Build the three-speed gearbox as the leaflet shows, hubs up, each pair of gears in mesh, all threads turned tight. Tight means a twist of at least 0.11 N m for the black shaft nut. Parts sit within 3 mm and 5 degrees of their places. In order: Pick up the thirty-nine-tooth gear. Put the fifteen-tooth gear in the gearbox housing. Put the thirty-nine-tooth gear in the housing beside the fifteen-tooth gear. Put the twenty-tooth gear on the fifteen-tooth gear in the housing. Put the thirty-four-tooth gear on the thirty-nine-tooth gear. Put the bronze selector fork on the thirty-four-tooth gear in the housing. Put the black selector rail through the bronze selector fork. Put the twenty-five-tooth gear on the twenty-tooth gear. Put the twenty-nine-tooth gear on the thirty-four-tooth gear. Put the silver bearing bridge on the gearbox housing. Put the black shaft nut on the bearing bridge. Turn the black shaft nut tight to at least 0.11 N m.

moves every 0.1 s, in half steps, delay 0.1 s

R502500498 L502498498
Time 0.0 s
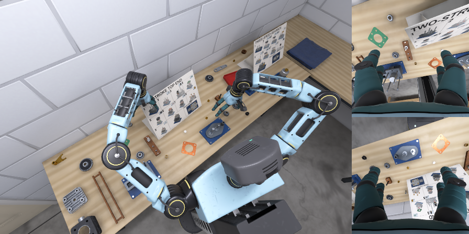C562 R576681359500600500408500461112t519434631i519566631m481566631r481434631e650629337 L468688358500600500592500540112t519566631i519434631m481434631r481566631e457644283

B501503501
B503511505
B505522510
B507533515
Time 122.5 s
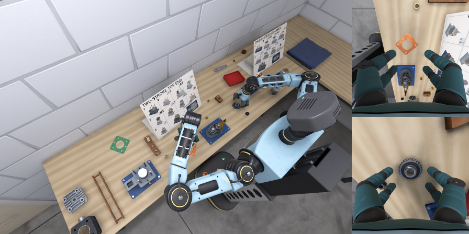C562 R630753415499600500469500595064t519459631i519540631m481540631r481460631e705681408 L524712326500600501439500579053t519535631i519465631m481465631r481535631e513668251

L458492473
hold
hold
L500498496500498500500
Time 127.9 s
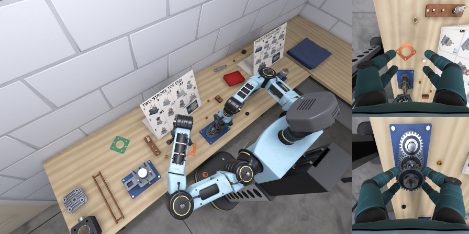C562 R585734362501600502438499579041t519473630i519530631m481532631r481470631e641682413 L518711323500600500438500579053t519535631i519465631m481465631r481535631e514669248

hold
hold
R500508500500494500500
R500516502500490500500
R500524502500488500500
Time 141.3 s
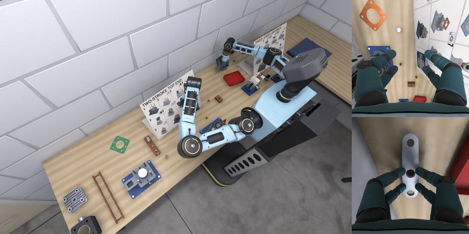C562 R609755510500600501553501415017t519484629i519517629m481517629r481483629e672689466 L530711376500600500440500580053t519535631i519465631m481465631r481535631e525669300

R487412451498496502500
R477412419
R467420386498496500500
R461436360498494500500
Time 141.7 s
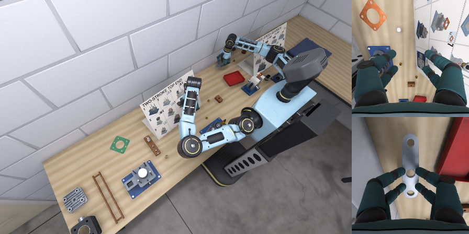C562 R606742501499600500554501416017t519484629i519517629m481517629r481483629e676685468 L530711376500600500440500580053t519535631i519465631m481465631r481535631e525669300

R456450343
R453462335498494500500
R451466331498494500500
R451468331498494500500
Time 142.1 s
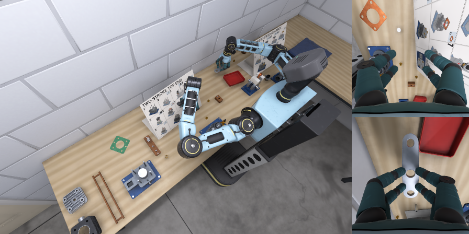C562 R598735477499600501557501418017t519484629i519517629m481517629r481483629e674684468 L530711375500600500440500580053t519535631i519465631m481465631r481535631e525669300

R449468329498494500500
R451470331498494500500
R451474335498494500500
R458480350
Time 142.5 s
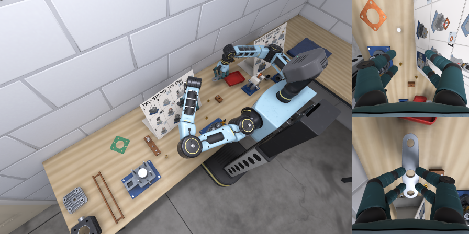C562 R590730451499600501559501419017t519484629i519517629m481517629r481483629e663684466 L530711375500600500440500580053t519535631i519465631m481465631r481535631e525669300

R463488368496496500500
R473498399498496500500
R481508429
R491510458
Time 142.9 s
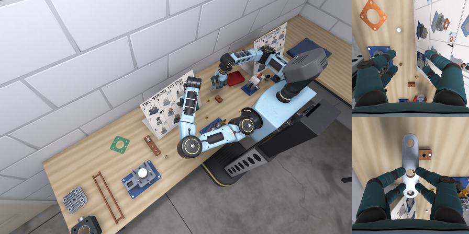C562 R584728431499600500561500421017t519484629i519517629m481517629r481483629e653684462 L530711375500600500440500580053t519535631i519465631m481465631r481535631e525669300

hold
hold
hold
hold
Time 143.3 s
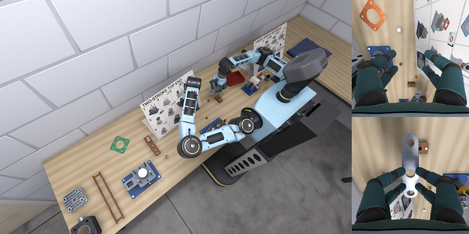C562 R583730427499600500561500421017t519484629i519517629m481517629r481483629e651685461 L530711375500600500440500580053t519535631i519465631m481465631r481535631e525669300

hold
B495504500
B486511500
B475519500
B467526501
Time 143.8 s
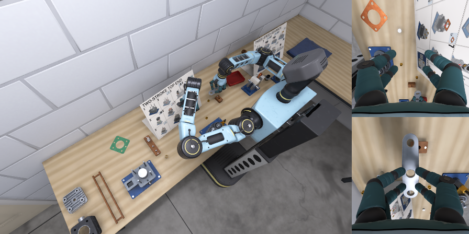C562 R583730424499600499561500421017t519484629i519517629m481517629r481483629e651685454 L530711372500600499440501580053t519535631i519465631m481465631r481535631e525669293

B460532501
R500498496500500500500 B454537500
B451539500
B450539501
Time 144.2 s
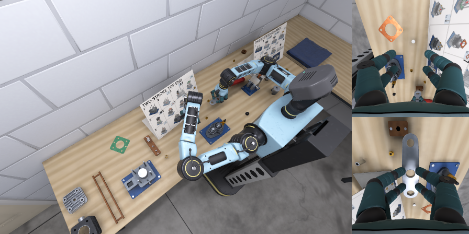C562 R582730399499600499561500421017t519484629i519517629m481517629r481483629e651685429 L530711347500600500440500580053t519535631i519465631m481465631r481535631e525669268

B452538501
B455536500
B460531500
B467526501
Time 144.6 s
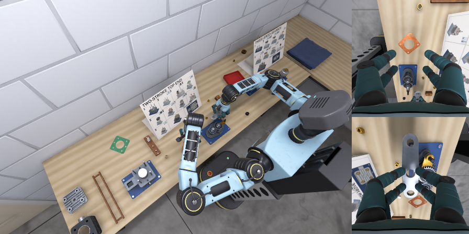C562 R582729372499600499562500421017t519484629i519517629m481517629r481483629e650685404 L529711320500600500439500580053t519535631i519465631m481465631r481535631e524669243

B476519501
B486511500
hold
hold
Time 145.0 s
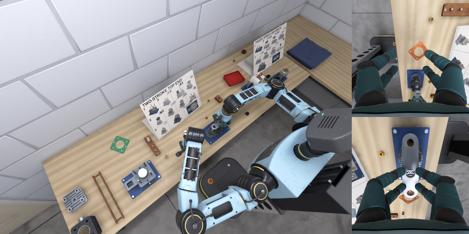C562 R581729360499600500562500421017t519484629i519517629m481517629r481483629e650685395 L529711308500600500439500579053t519535631i519465631m481465631r481535631e524669234

hold
hold
hold
hold
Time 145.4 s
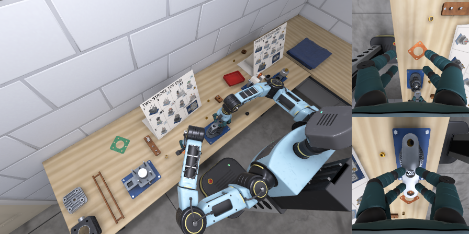C562 R581730362499600499562500421017t519484629i519517629m481517629r481483629e650685395 L529711310500600500439500580053t519535631i519465631m481465631r481535631e524669234

hold
hold
hold
hold
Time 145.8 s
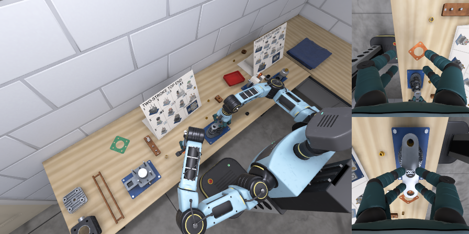C562 R581730362499600499562500421017t519484629i519517629m481517629r481483629e650685395 L529711309500600500439500579053t519535631i519465631m481465631r481535631e524669234

hold
R504506500
R506514500
R506520500
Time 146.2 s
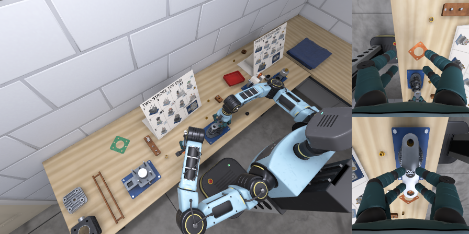C562 R582730361499600499562500421017t519484629i519517629m481517629r481483629e650685395 L529711309500600500439500579053t519535631i519465631m481465631r481535631e524669234

R506522500
R506522500
R504522500
R504520500
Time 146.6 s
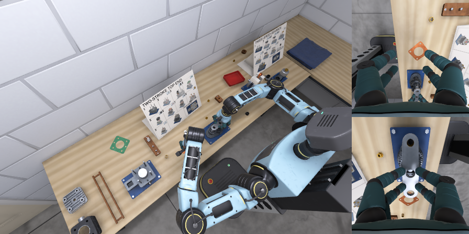C562 R582734361499600499562500421017t519484629i519517629m481517629r481483629e651687395 L529711309500600500439500579053t519535631i519465631m481465631r481535631e524669234

R504516500
R504514500
R502512500
R502512500
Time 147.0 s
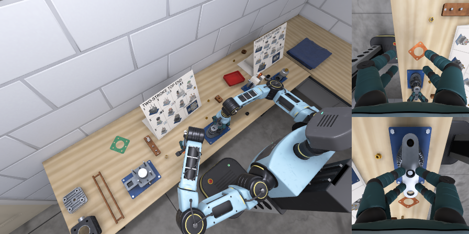C562 R582737362499600499562500421017t519484629i519517629m481517629r481483629e651688395 L529711309500600500439500579053t519535631i519465631m481465631r481535631e524669234

R502514500
R502514498
R504514498
R504510498
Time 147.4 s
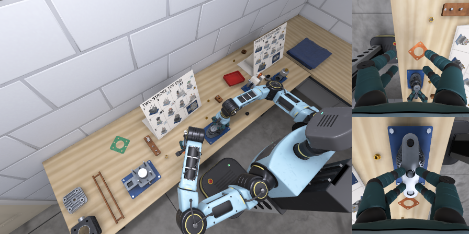C562 R582739362499600499562500421017t519484629i519517629m481517629r481483629e651689395 L529711309500600500439500579053t519535631i519465631m481465631r481535631e524669234

hold
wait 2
R502502500t500514494i500476488m500476488r500524488
Rt500505498i500487495m500488495r500512495
Rt500491502i500506501m500505501r500494501
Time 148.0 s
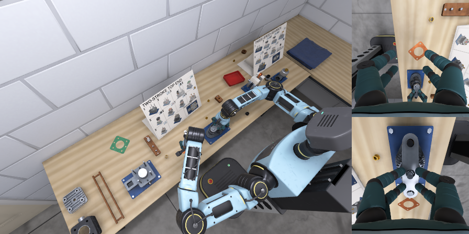C562 R582740362499600500562500421017t519483629i519517629m481517629r481483629e651689395 L529711309500600500439500579053t519535631i519465631m481465631r481535631e524669234

Rt500485503i500515502m500514502r500485502
Rt500483503i500517502m500517502r500483502
Rt499485502i500518502m500518502r500483502
Rt500495500i500507500m500508500r500492500
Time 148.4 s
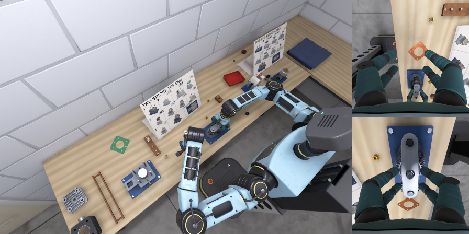C562 R582740362499600499562500421048t519467632i519531631m481531631r481469631e652690395 L529711309500600500439500579053t519535631i519465631m481465631r481535631e524669234

Rt500500499i500501500m500501500r500499500
hold
Rt500502500
R502494500
R502484500r500501500
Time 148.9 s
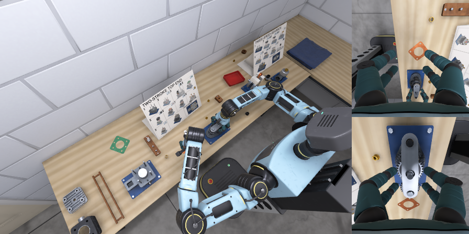C562 R582740362499600499562500421049t519468631i519533631m481533631r481467631e652689395 L529711309500600500439500579053t519535631i519465631m481465631r481535631e524669234

R504472500502498500500t500505500i500495500m500495500r500505500
R506460500502494500500t500505500
R516456505502488500500t500505500i500495500m500495500r500505500
R535460516502478500500i500497499r500503499
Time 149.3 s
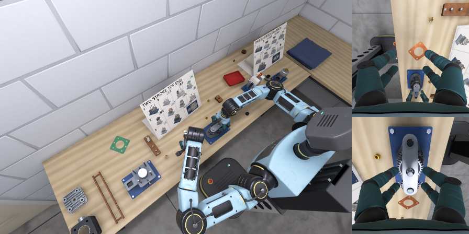C562 R583736362499600500563500422041t519472631i519529631m481529631r481471631e652687396 L529711309500600500439500579053t519535631i519465631m481465631r481535631e524669234

R558472526500466500500t500507499i500490498m500490498r500510498
R585486541500452498500t500502499i500497499m500497499r500503499
R610500551500442498500t500499500i500500501m500499500r500500501
R628512560500432498500i500503501m500503501r500497501
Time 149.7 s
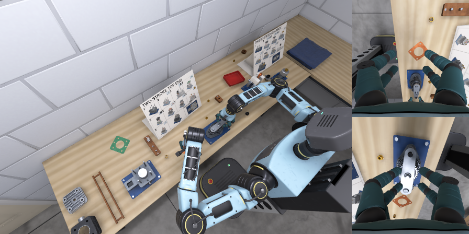C562 R592732366499600500577501436030t519477630i519523630m481523630r481477630e663685400 L529711309500600500439500579053t519535631i519465631m481465631r481535631e524669234

R640520565500426498500t500498501
R647526569500422498500
R649528569500420498500
R651528570502420498500
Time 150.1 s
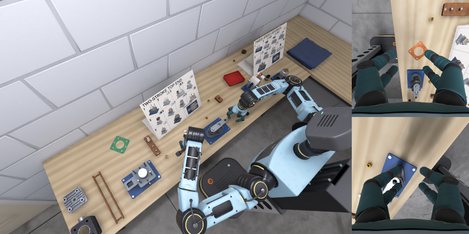C562 R613735376499600500596501472036t519474631i519526631m481526631r481474631e689685402 L529711309500600500439500579053t519535631i519465631m481465631r481535631e524669234

R649530569502420498500
R645534567502420498500
R634542560500424498500
R612552551500432498500
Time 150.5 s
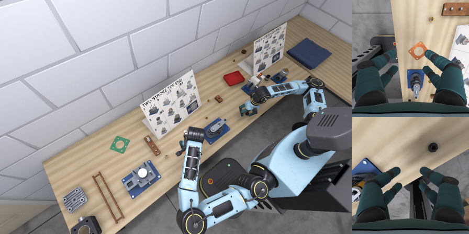C562 R636740387499600500599501515036t519474631i519526631m481526631r481474631e716681393 L529711309500600500439500579053t519535631i519465631m481465631r481535631e524669234

R585558539502444498500
R556558524502456498500
R531548514502468500500
R516530505
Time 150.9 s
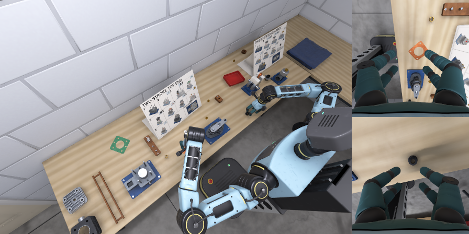C562 R649749394500600500590500544036t519474631i519526631m481526631r481474631e724679387 L530711309500600500439500579053t519535631i519465631m481465631r481535631e524669234

hold
hold
hold
R500500498
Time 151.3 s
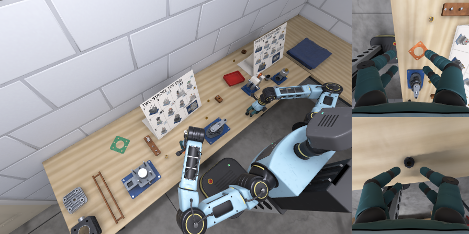C562 R651752394499600500587501549036t519474631i519526631m481526631r481474631e725679386 L529711309500600500439500579053t519535631i519465631m481465631r481535631e524669234

hold
R498506498
R496522498500502498500
R494536498
R496546498
